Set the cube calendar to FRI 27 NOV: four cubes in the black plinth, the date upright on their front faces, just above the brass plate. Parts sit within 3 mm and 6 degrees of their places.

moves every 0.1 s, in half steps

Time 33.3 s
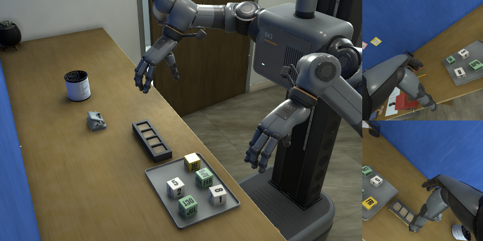C535 R482645506500600501418501443096t517487622i529606624m506607625r482607621e488626603 L551649426500600500583500556096t517513622i529394623m506393625r482393621e641658438

hold
B505500500
B518500500
B533500500
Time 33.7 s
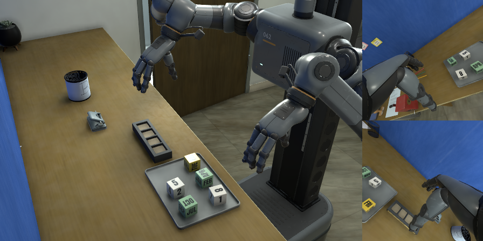C535 R479644503500600500418500443096t517487622i529606624m506607625r482607621e486626601 L548648424500600500583501556096t517513622i529394623m506393625r482393621e638658436

B539500500
B535500500
B522500500
hold
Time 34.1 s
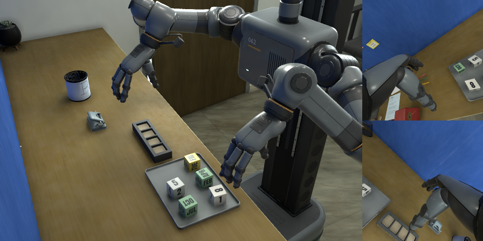C535 R466646495501600501418501443096t517487622i529606623m506607625r482607621e474626593 L535649415501600501583499556096t517513622i529394623m506393625r482393621e626658428

hold
hold
hold
hold
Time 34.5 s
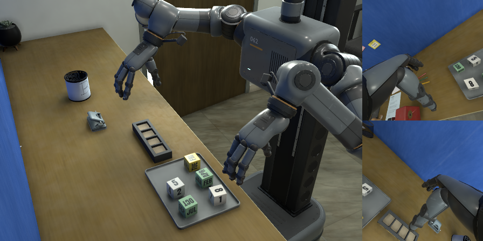C535 R468645496500600501418501443096t517487622i529606623m506607625r482607621e474626593 L537649416500600500583500556096t517513622i529394623m506393625r482393621e627658428

hold
hold
hold
hold
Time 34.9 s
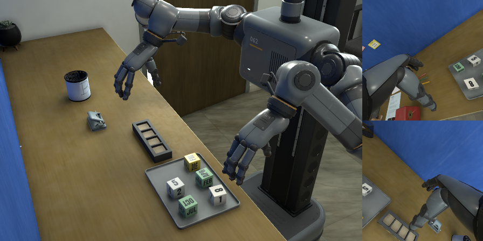C535 R468645496500600501418501443096t517487622i529606623m506607625r482607621e474626593 L537648416500600500583500556096t517513622i529394623m506393625r482393621e627658428

hold
hold
Lr501508501
Lr503537497
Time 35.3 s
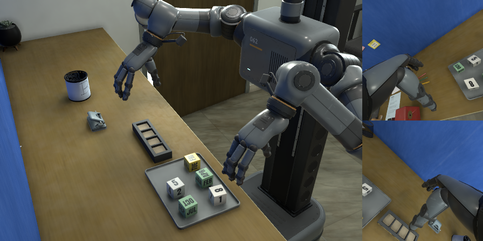C535 R468645496500600501418501443096t517487622i529606623m506607625r482607621e474626593 L537649416500600500583500556096t517513622i529394623m506393625r482398622e627658428

Lr505562472
Lr504555453
Lr502528452
Lr500506472
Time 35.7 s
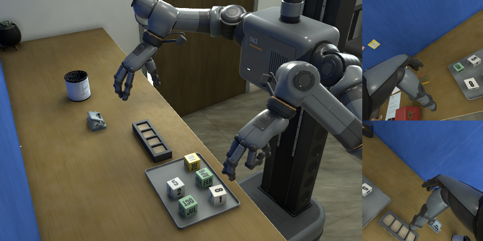C535 R468645496500600501418501443096t517487622i529606623m506607625r482607621e474626593 L537649416500600500583500556096t517513622i529394623m506393625r487460573e627658428

Lr500500490
Lr500500496
R496500506 L497504503500496500500t500495502i499505501m500506500e508494499
R490500516 L495514509497488499500t500489502i499511501m500511500e518478496
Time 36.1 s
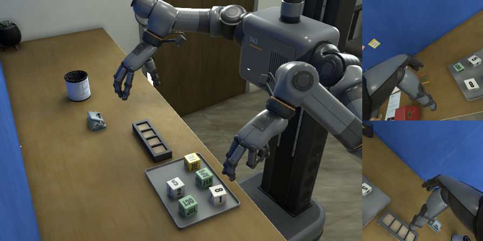C535 R467645497500600501418501443096t517487622i529606623m506607625r482607621e474626593 L536649416500600500581500558096t517511623i529397624m506396625r487460567e627658428

R479500531 L489530520496474495500t500489502i499511501m500512500e518470492
R466500551 L482548532493458494500t500489500i499512500m500512500e491476489
R455500565 L474560540492446493500t500490500i499512500m500512500e469470481
R448500570 L471568544493440490500t500490500i500504500m500506500e451454474
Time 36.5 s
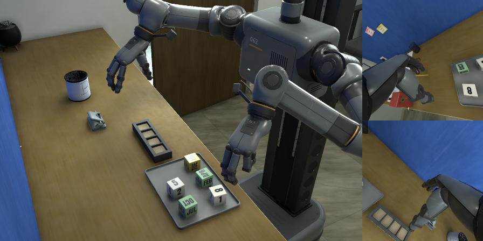C535 R460645508500600501418501443096t517487622i529606623m506607625r482607621e477626604 L533661424507600496558499582067t517496624i527413625m506412625r487460567e626652425

R450500569 L474568540493440490500t500495500i500504500m500505500e432458476
R456500562 L477562537496446491500t500496500i500502500m500503500e427460480
R460500558 L477560537499452492500i500502500m500502500e426428481
R458498558 L477560537500450491500t500501500i500501500m500501500e425404484
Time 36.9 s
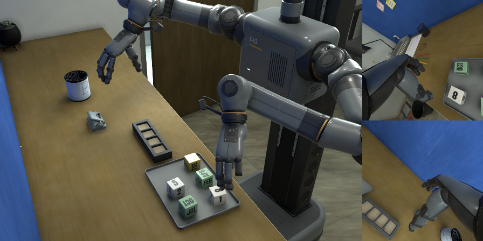C535 R450645522500600501418501443096t517487622i529606623m506607625r482607621e483624618 L528674432515599497521500598060t517491624i527415625m506415625r487460567e611640420

R457500561 L479560536500448491500t500497500i500502500m500503500e412406494
R455500565 L479560536500446489500t500487499i500507500m500507499r500500497e403430504
R452500568 L479562536501446488500t500498500i500501500m500501500r500500499
R450498569 L481552531502454490500t500503500m500498500r500500501
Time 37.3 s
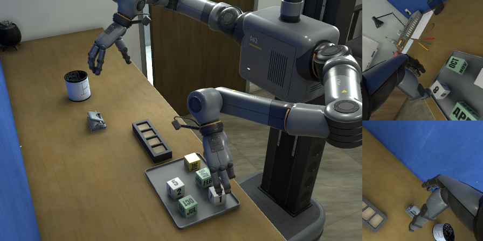C535 R440645536500600501418501443096t517487622i529606623m506607625r482607621e491619629 L524688440524597504481500598050t517485624i527419625m506419624r487460565e590626421

R452502568 L487538524502466495500r500500502e446480516
R461498555 L492520512501480497500i500498500e469480510
R475498538e522476514 L498508505t500501500e488490503
R486498522e511488506
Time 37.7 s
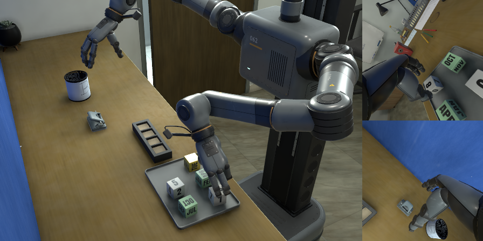C535 R433645547500600501418501443096t517487622i529606623m506607625r482607621e498612635 L523692442525596508469501595058t517491624i527416625m506416624r487460567e582622424

hold
hold
hold
hold
L506512499501500502500t500495500i500505500m500505500e505492498
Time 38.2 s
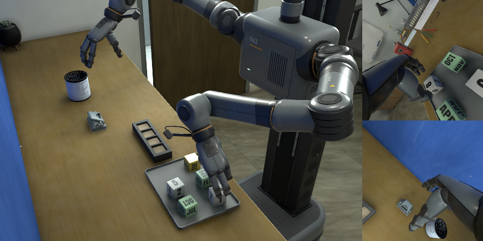C535 R432645547500600501418501443096t517487622i529606623m506607625r482607621e498612635 L523692442525597508469500595058t517491624i527416625m506416624r487460567e582622424

Re500500500 L513526499e504486500
L511538500m500505500e498488501
Re500506500 L504542500t500496500i500505500m500505500e489492505
L500534500t500496500i500505500m500505500e487490506
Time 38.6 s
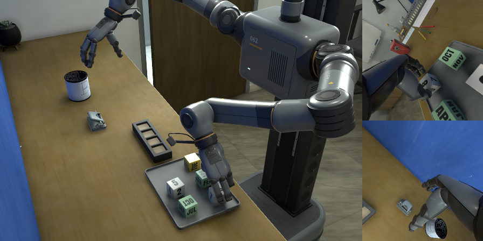C535 R433645547500600501418501443096t517487622i529606623m506607625r482607621e498612635 L525699442524597508469500595048t517486624i526421625m506422624r487460567e581620424

L500524500t500496500i499505500m500505500e491494504
L500510500t500496500i499506500m500505500
Lt500496500i499506500m500505500
Lt500495500i499506500m500505500
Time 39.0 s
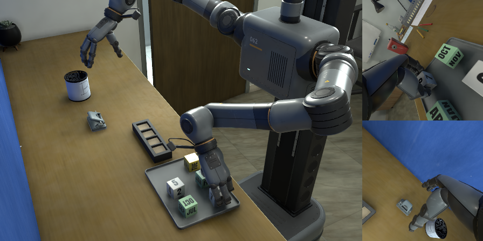C535 R433645547500600501418501443096t517487622i529606623m506607625r482607621e498612635 L525702442524597508469500595038t517482624i526428625m506428625r487460567e580619425

Lt500495499i500502499m500501499
Lt501486497i500506498m500505498r500500498
Lt502477494i499510497m500509496r500500497
L500496500t502476494i499512497m500511497
L499484503500502500500t502476494i499513497m500512496r500500497e497480503
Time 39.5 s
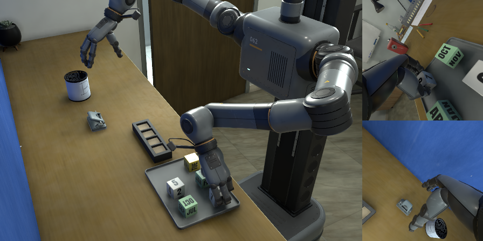C535 R433645547500600501418501443096t517487622i529606623m506607625r482607621e498612635 L525702442524597508469500595035t517480623i526429625m506429624r487460564e580619425

L494470507500508500500r500500497e494460507
L485446520500522500500r500500497e497452508
L478430534499536503500r500500497e492438517
L468440545499550503500e489444518
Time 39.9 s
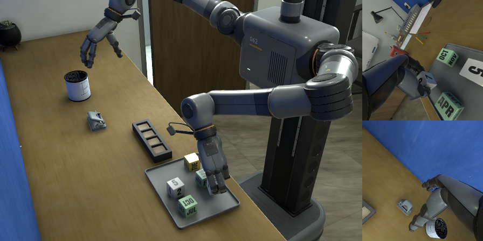C535 R432645547501600501418501443096t517487622i529606623m506607625r482607621e498612635 L522692446524597504484500599034t517480623i526429625m506429624r487460561e579609427

L459462556499562503500r500499497e483468516
L457482559499566503500e482486513
L457494559502566504500e484496509
L458500558502566504500r500499498e486496508
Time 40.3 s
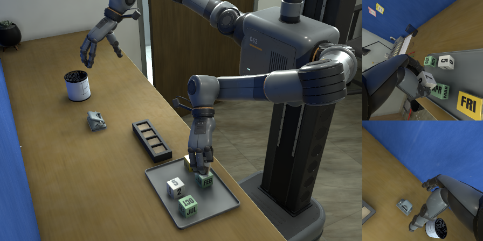C535 R432645547501600501418501443096t517487622i529606623m506607625r482607621e498612635 L513687458522597493532500595034t517480623i526429625m506429624r487459558e575604430

L459500560502568504500e489504505
L459498560502566504500e495512498
L458500558502566504500e494510501
L458500558503566503500e495504502
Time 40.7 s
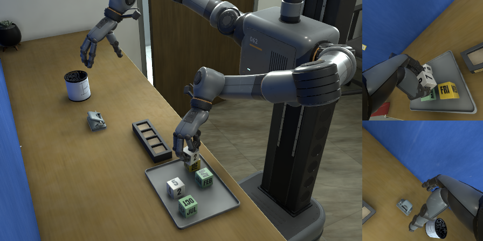C535 R433645547500600501418501443096t517487622i529606623m506607625r482607621e498612635 L504686471515598484574500568034t517480623i526429625m506429624r487458556e573605432

L458500558503568503500e498502501
L458500558503568503500e499506498
L460500558505566502500e499506498
L460500558505566502500e496504502
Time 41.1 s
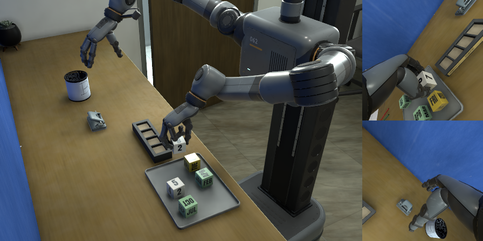C535 R433645547500600501418501443096t517487622i529606623m506607625r482607621e498612635 L495686484505598481597499523034t517480623i526429625m506429624r487458556e571606432

L459500556505566502500e493504503
L458500558504566500500e487502506
L458498557504566500500e482498513
L459498556504568500500e478492519
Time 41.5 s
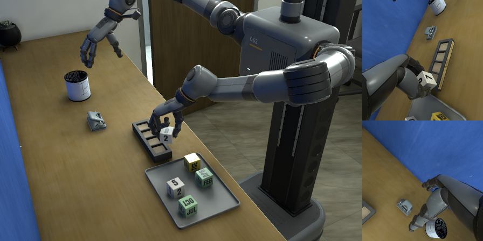C535 R433645547500600501418501443096t517487622i529606623m506607625r482607621e498612635 L486687497497599483596499473034t517480623i526429625m506429624r487458556e568605434

L459498556504568500500e470484527
L460500558504566498500e460470542
L461502555504564498500
L463510550504558498500
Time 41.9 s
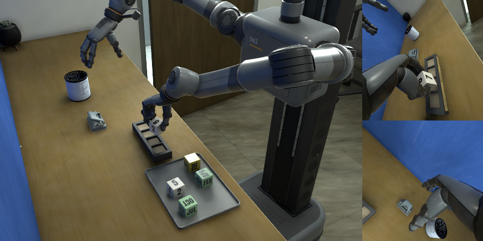C535 R433645547500600501418501443096t517487622i529606623m506607625r482607621e498612635 L478687509491599489571498430034t517480623i526429625m506429624r487458556e560599444

L465520544504552498500e455534531
L473522537504544498500e466580502
L484522523502532499500
L492514512501518502500
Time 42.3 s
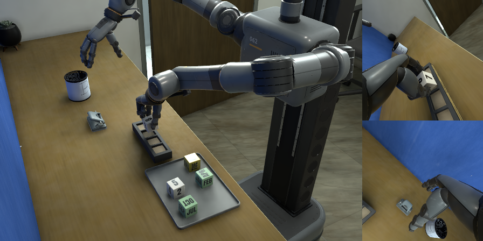C535 R432645547501600501418501443096t517487622i529606623m506607625r482607621e498612635 L472692517490599494545499411034t517480623i526429625m506429624r487458556e552610448

L497506508501508502500
hold
hold
hold
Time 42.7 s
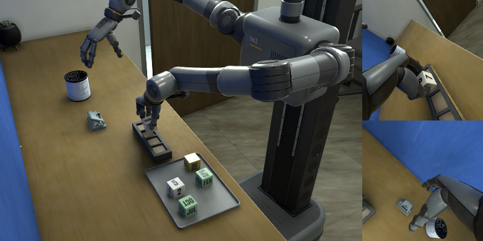C535 R432645547500600501418501443096t517487622i529606623m506607625r482607621e498612635 L471693518489599495542500409034t517480623i526429625m506429624r487458556e551612448

hold
hold
L499502498
L496506495
L494508496
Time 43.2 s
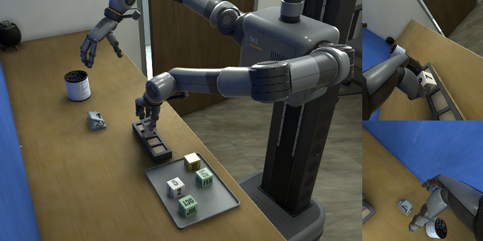C535 R433645547500600501418501443096t517487622i529606623m506607625r482607621e498612635 L470693518489599495542500409034t517480623i526429625m506429624r487458556e551613448

L492508497498498501500
L495510498
L500510500
L499508498
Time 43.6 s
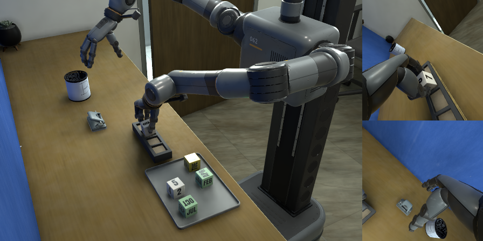C535 R432645547500600501418501443096t517487622i529606623m506607625r482607621e498612635 L470696518488599494543499410034t517480623i526429625m506429624r487458556e550614449

L497506497
L497504497501500502500
L497504499499500503500
L500508500495500509500
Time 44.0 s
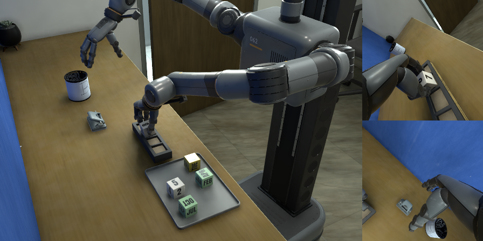C535 R433645547500600501418501443096t517487622i529606623m506607625r482607621e498612635 L469697517487599493543500410034t517480623i526429624m506429624r487458556e550615449

L504510500493500514500
L504510500493500514500e500470509
L505510502494500511500e499470512
L505508502497500508500e498480510
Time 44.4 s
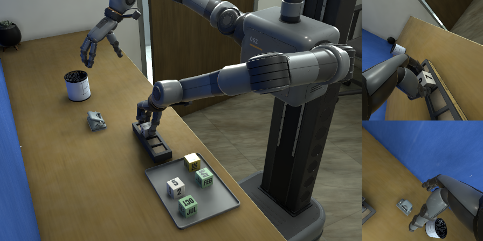C535 R433645547500600501418501443096t517487622i529606623m506607625r482607621e498612635 L470699518477597489543500410034t517480623i526429625m506429624r487458556e550609450

Le501492502
Lt504477494r500499500
hold
Lt503480495i499511497m500510497
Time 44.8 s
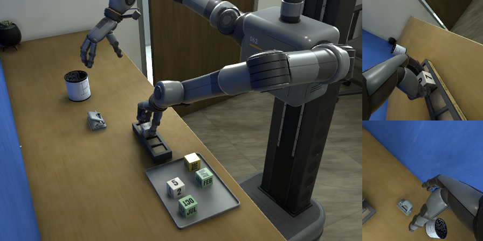C535 R433645547500600501418501443096t517487622i529606623m506607625r482607621e498612635 L470699518477597489543500410034t517480623i526429625m506429624r486457556e550608451

L500500500t501492499i500505499m500504499
L500498500t499500500i500499500m500499500r500501500
L500496500t500501500
L500492500t500501500i500498500m500498500
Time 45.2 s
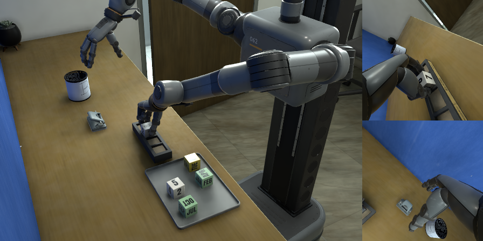C535 R432645547501600501418501443096t517487622i529606623m506607625r482607621e498612635 L470698518477597489543500410038t517482623i526427625m506427624r487458556e550608451

L500486500t500502500i500498500m500498500
L502480499t500504500i500495500m500496500
L504470498499500498500t500509500i501490500m500490500r500501505
L506460493500500496500t500509500i501490500m500490500r500500506
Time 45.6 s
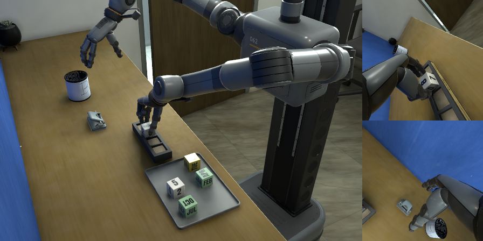C535 R432645547500600501418501443096t517487622i529606623m506607625r482607621e498612635 L470693517478597489543500410051t517488624i527420625m506420624r487459559e552605450

L517468475505500487500t500506500r500500507
L532484450513500475500r500501505
L549496425520500462500r500501504
L561500407524500452500e546560442
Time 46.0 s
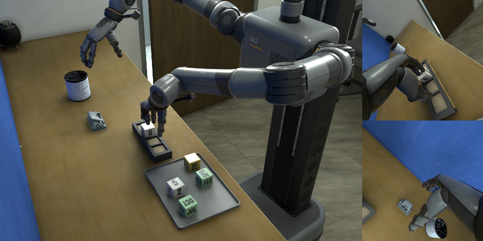C535 R432645547501600501418501443096t517487622i529606623m506607625r482607621e498612635 L479690505499600499543500410060t516492624i527415625m506415624r487459565e558611441

L567502401524502447500r500500502e539554456
L568504403526502446500e532548468
L566510404525500449500e522544477
L562516408524500452500e513542485
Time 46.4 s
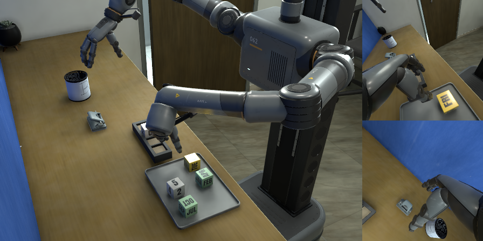C535 R433645547500600501418501443096t517487622i529606623m506607625r482607621e498612635 L494691485535592517543500410060t516492624i527415625m506415624r487459567e566621432

L548516428518502461500
L531516453512502473500
L516510477504500485500
hold
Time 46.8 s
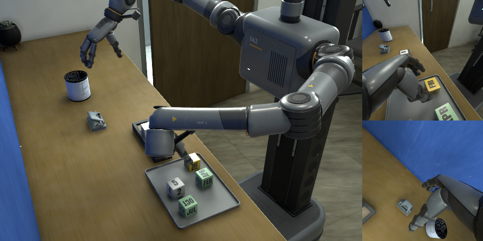C535 R432645547500600501418501443096t517487622i529606623m506607625r482607621e498612635 L501693477550584523542500409060t516492624i527415625m506415624r487459567e567626432

L502500499499500498500
hold
L500502500t500498500i500502500m500501500
L502512504504500494500t500495500i500505500m500505500
L503526507509500485500t500495500
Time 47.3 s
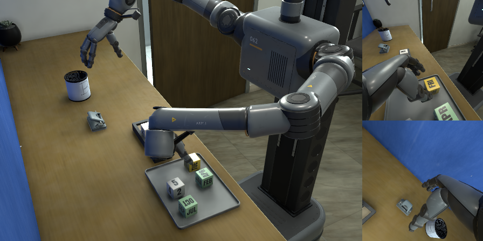C535 R433645547500600501418501443096t517487622i529606623m506607625r482607621e498612635 L501694477551582524542500409057t517490624i527417625m506417624r487459567e567627432

L508540507513498475500t500495500i500505500m500505500
L512548508515498469500t500496500i500505500m500505500e475562527
L511544506514500472500t500496500i500505500m500505500
L511530504509500481500t500496500i500505500m500505500
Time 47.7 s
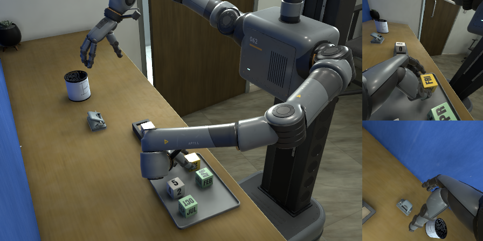C535 R432645547500600501418501443096t517487622i529606623m506607625r482607621e498612635 L503702479567568532543500410045t517485624i526424625m506423624r487459567e561639438

L506514504505500491500t500496500i500505500m500505500
Lt500496500i500505500m500505500
Lt500496500i500505500m500505500
Lt500499500i500501500m500501500
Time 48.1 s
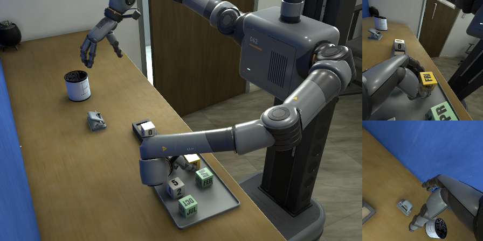C535 R433645547500600501418501443096t517487622i529606623m506607625r482607621e498612635 L504704479569564533543500410037t517483624i526429625m506429625r487459567e560641439

Lt501491499i500503499m500503499r500500498
Lt501484497i500506499m500505498r500500497
Lt502481496i499508498m500508497
Lr500500497
Lt502481496i499511498m500510497r500500497
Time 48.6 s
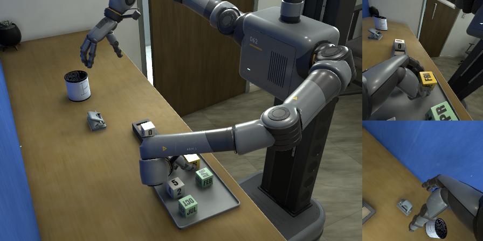C535 R433645547500600501418501443096t517487622i529606623m506607625r482607621e498612635 L504704479569564533543500410035t517480623i526429624m506429624r487459563e560641439

L496488502496500506500
L492472506493500514500r500500497e518490481
L484450514486500528500e530472469
L477434521480500544500
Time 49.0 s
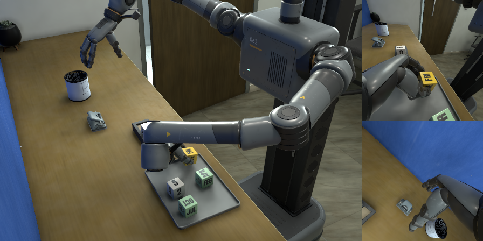C535 R432645547501600501418501443096t517487622i529606623m506607625r482607621e498613635 L501697481558577528543500410035t517480623i526429625m506429624r487459560e564638435

L472438526474500554500i499510498r500499497
L471462528473500556500
L469482529472500559500
L469494527472498559500e529460482
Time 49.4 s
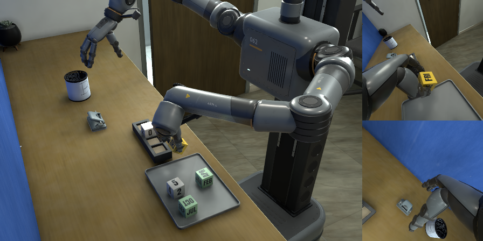C535 R432645547501600501418501443096t517487622i529606623m506607625r482607621e498613635 L493690487519598509543500409035t517480623i526429625m506429624r487458557e572627429

Re500498500 L471498528474498558500r500499499e527460488
L471500528474500558500
L474504525475500555500
L475502522477498550500
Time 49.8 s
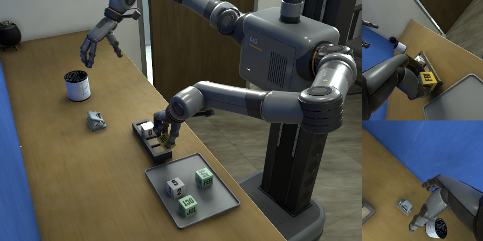C535 R432645547501600501418501443096t517487622i529606623m506607625r482607621e498613635 L486690492478597491542501409035t517480623i526429625m506429624r486457556e576619427

L479506521480498544500
L480514520481500541500
L482520515483500536500
L488518508491498524500
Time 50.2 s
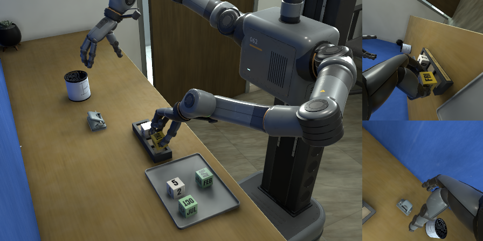C535 R432645547501600501418501443096t517487622i529606623m506607625r482607621e498613635 L481692496452585480542502409035t517480623i526429625m506429624r486457556e578628426

L495514502496498511500
hold
L499502498
hold
hold
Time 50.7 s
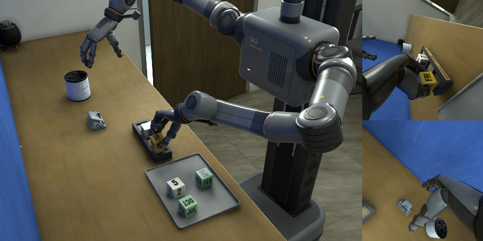C535 R433645547500600501418501443096t517487622i529606623m506607625r482607621e498613635 L480693496450584479542503409035t517480624i526429625m506429624r486457556e578632426

L500500500
L500502504502502499500
L501504506503502497500
L500508504
L499510503
